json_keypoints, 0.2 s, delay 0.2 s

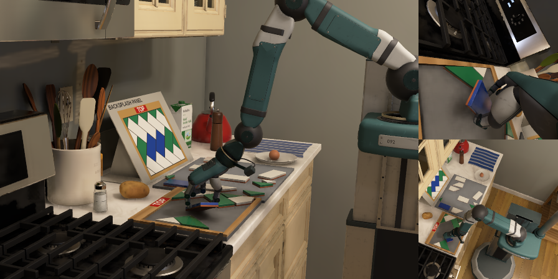R 147 -506 51, -24 -14 -96, 50 -87 0, 33, tips 16 14 124, 16 79 125, 7 45 63. Base. Camera 1555 17 540, -92 -33 -20, -34 94 3
{"arm": {"points": [175.8, -489.4, 166.7, 134.1, -483.1, 51.3, 160.4, -529.0, 51.3], "thumb": [15.5, 14.1, 124.3], "index": [15.6, 79.0, 125.3], "middle": [6.5, 45.0, 62.5]}, "base": [0.0, 0.0, 0.000]}

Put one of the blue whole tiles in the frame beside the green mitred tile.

{"arm": {"points": [179.7, -486.5, 146.0, 142.8, -486.3, 30.3, 161.6, -518.9, 30.3], "thumb": [16.0, 24.6, 123.2], "index": [16.3, 68.2, 124.2], "middle": [6.5, 45.0, 62.4]}}
